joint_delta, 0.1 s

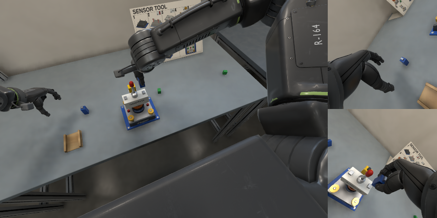R joints 117 35 -118 123 63 -68 95, 486 -89 214, -1 -1 -100, 100 0 -1, 17, tips 12 24 105, 20 53 105, 5 54 105, -9 36 47, -18 35 43. L joints 103 58 -122 98 81 -33 21, 572 262 132, 0 -1 -100, -90 43 0, 66, tips 12 0 104, 20 -78 105, 5 -79 106, -8 -34 56, -18 -33 50. Torso joints 746. Base. Head -23 57. Camera 119 -26 583, 50 -21 -84, -39 -92 0

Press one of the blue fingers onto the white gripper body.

R466492479499448507532485t502522492i498490497m500490496r500500500l500500500 L500501500501499501501501t500500500i500500500m500499500r500500499l500500500
